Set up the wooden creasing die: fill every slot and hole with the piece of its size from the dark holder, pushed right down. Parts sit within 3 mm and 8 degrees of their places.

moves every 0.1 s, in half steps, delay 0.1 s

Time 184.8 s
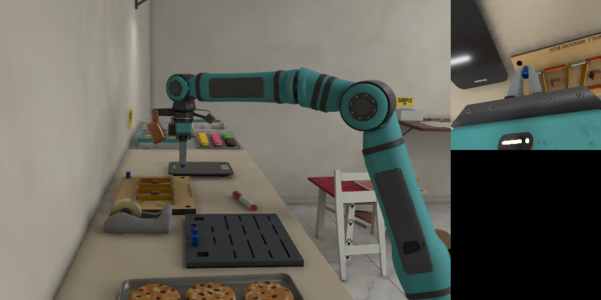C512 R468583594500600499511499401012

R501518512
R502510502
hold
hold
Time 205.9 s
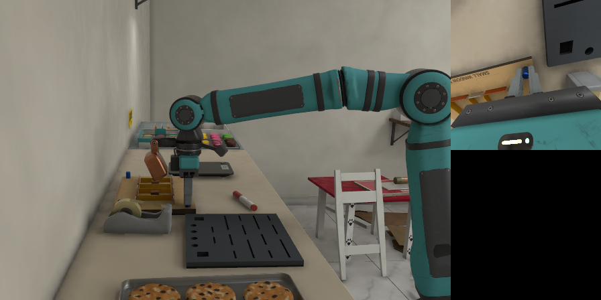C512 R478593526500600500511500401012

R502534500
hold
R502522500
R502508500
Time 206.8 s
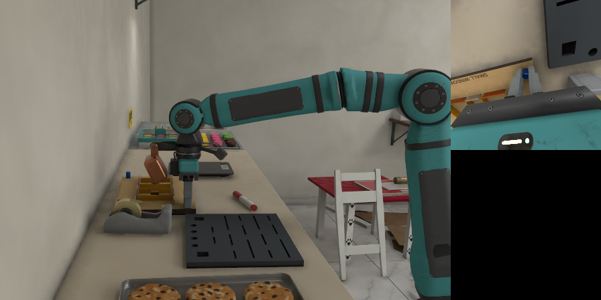C512 R478595526500600500511500401012

R502494500500500500515
hold
hold
hold
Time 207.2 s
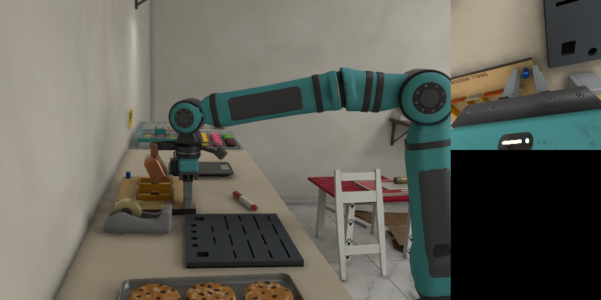C512 R478595526500600500511500401027

R504496498
R504488498
R502476498
R502454500
R499434506
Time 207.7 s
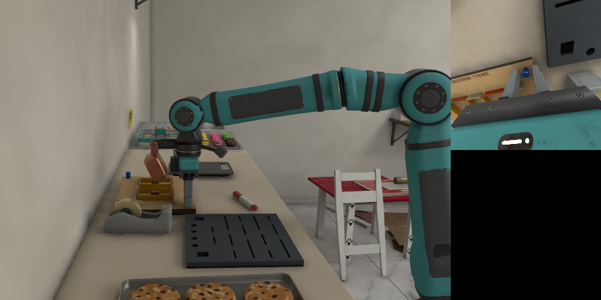C512 R478593526500600500511500401027

R492412519
R484400537500500502523
R476400556
R471408565
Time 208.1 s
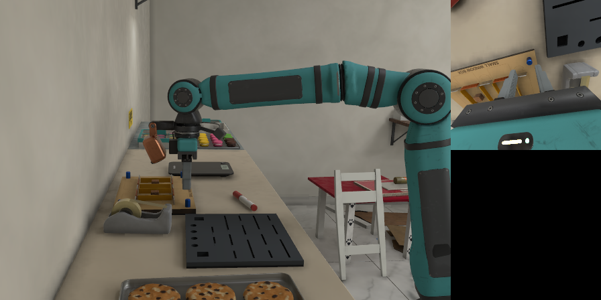C512 R476580529500600500511500401048

R471426567500500500500
R473444562
R481462546
R488474533
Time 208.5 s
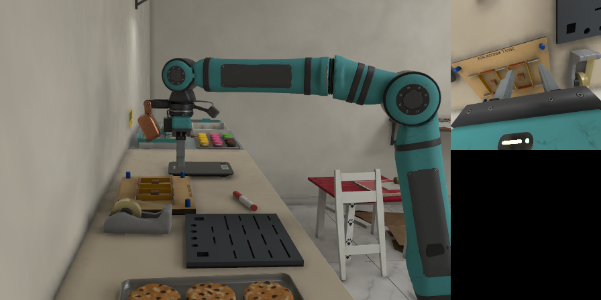C512 R471569539500600500511500401050

R494484517
hold
hold
hold
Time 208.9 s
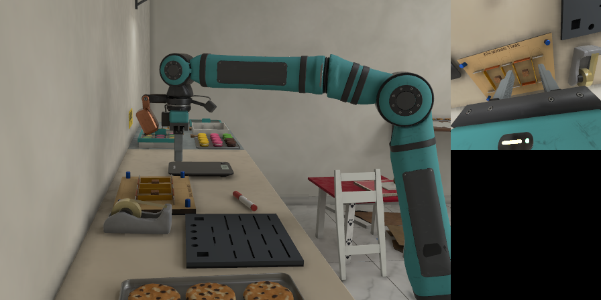C512 R470567543500600500511500401050

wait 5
R495500493500500504460
R485504486499500510460
R467510474498500520460
R446518462497500532475
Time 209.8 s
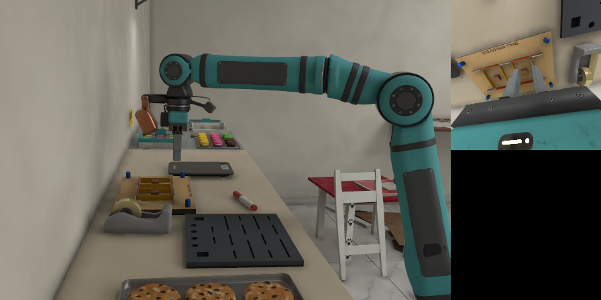C512 R468568542497600500511500401014

R425526450496500540500
R410532440495500544500
R400538435495500544500
R395540432495500546500
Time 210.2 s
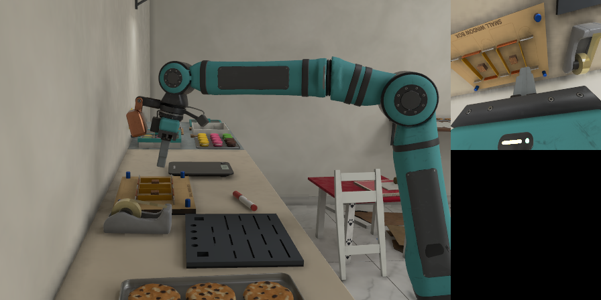C512 R457572534478598498511500401000

R397542433495500546500
R402544437495500546500
R419546445496500540500
R436544457496500534500
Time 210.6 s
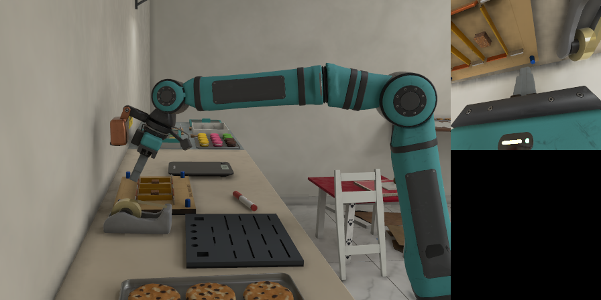C512 R441579524457590495511500401000

R461540472
R479530486
R494520495499500506500
hold
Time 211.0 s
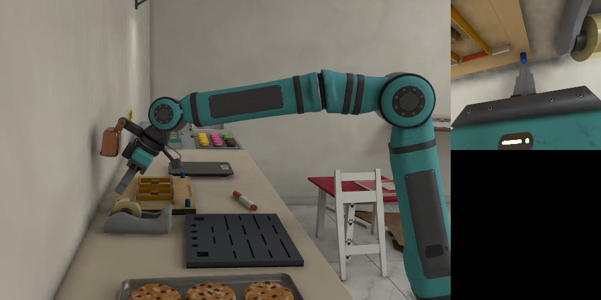C512 R434585520447584494511500401000

hold
hold
hold
R502502498
R502510498
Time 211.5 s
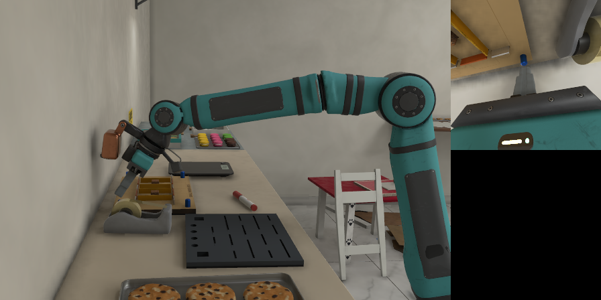C512 R434587520446584494511500401000

R500518498
R498522500
R496522500
R496524500
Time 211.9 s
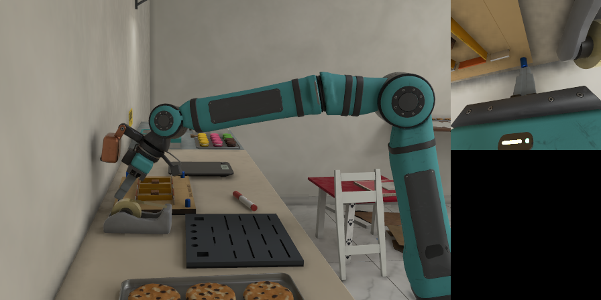C512 R434589520446584494511500401000

hold
hold
R500512500
R502502500
R504490500
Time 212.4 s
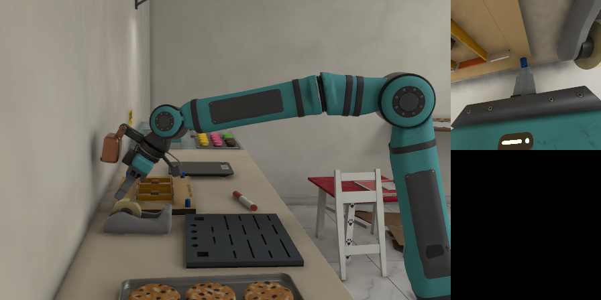C512 R434589520445583494511500401000

R504480500
R504478500
hold
R504488498
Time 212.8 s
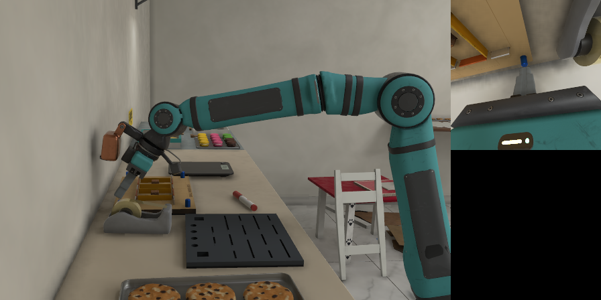C512 R434587520446584494511500401000

hold
hold
R502486498
R504472500
R506448503
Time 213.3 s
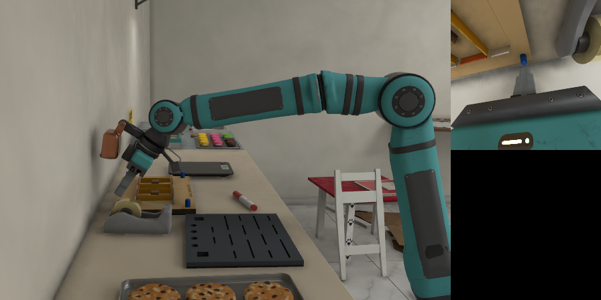C512 R434586520446584494511500401000

R511426509
R523406527
R537396548500500500540
R551402568500500500540
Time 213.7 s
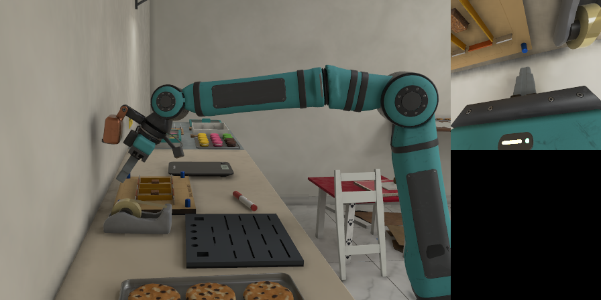C512 R436575522446584494511500401000

R558414577500500500540
R556432577500500500527
R551446566
R541464551
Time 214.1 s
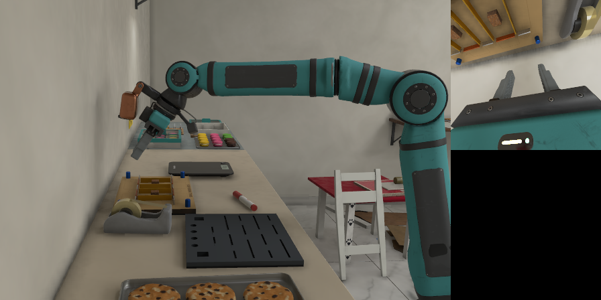C512 R444563534446584494511500401050

R528476535
R518486520
hold
hold
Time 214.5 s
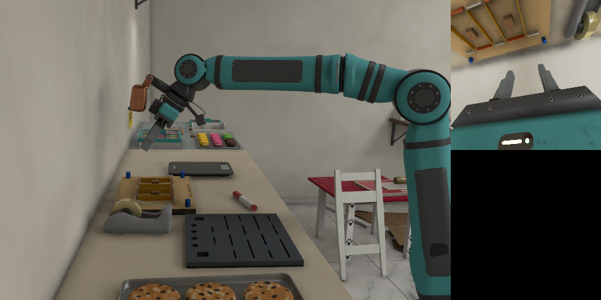C512 R448559539446584494511500401050

hold
hold
hold
hold
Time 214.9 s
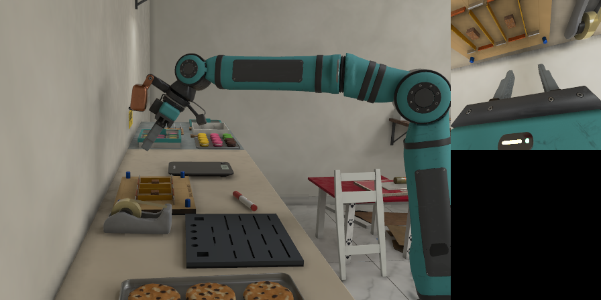C512 R448559540446584494511500401050

hold
hold
hold
hold
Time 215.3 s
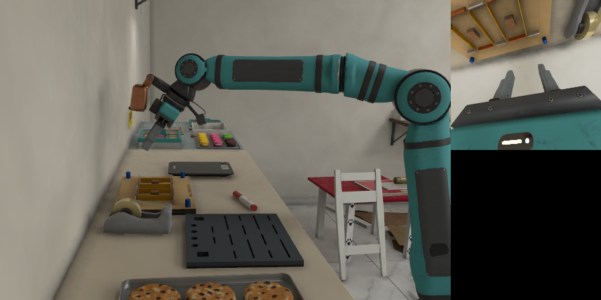C512 R448559540446584494511500401050

done
